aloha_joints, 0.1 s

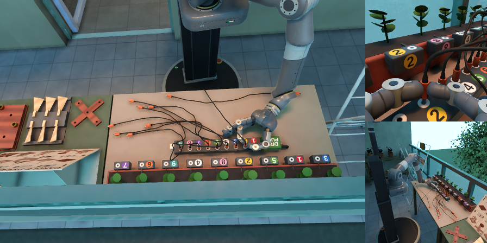R joints -39 71 -8 96 114 -86 105, 671 66 59, 66 -74 -17, -75 -66 -5, 3, tips 0 -16 158, 30 94 177, 0 11 160, -30 94 177. Torso joints 741. Base. Camera 961 -172 1009, -42 0 -91, 13 99 -7
[-0.683, 1.240, -0.142, 1.679, 1.982, -1.494, 1.828, 0.02, 0.000, -0.016, 0.158, 0.030, 0.094, 0.177, 0.000, 0.011, 0.160, -0.030, 0.094, 0.177, 0.741, 0.000, 0.000, 0.000]

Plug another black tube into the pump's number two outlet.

[-0.682, 1.246, -0.142, 1.673, 1.981, -1.492, 1.828, 0.00, 0.000, -0.008, 0.153, 0.030, 0.093, 0.176, 0.000, -0.003, 0.152, -0.030, 0.093, 0.176, 0.741, 0.000, 0.000, 0.000]
